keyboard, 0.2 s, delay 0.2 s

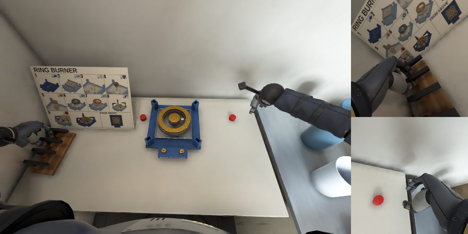R 372 578 465, 0 100 -1, 52 1 85, 32, tips 15 23 124, 24 70 125, 7 71 126, -10 40 66, -22 39 60. L -553 591 305, -6 100 0, -11 -1 -99, 20, tips 15 -29 124, 23 -64 125, 6 -64 125, -10 -40 66, -21 -39 60. Base. Head 6 54. Camera 672, 0 81 58, 100 0 0

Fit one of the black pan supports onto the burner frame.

R> x1 L> x5 thumb 0 -5 1 index 0 4 0 middle 0 4 0
